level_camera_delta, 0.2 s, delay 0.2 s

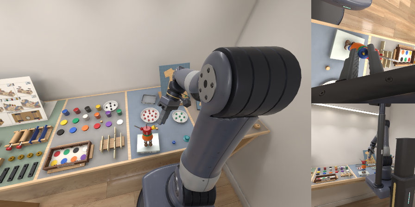R 28 473 315, -38 79 -49, -59 -61 -53, 19. Base. Camera 700, 0 74 67, 100 0 0

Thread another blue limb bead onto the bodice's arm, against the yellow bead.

R496507497500499500492 B500500500
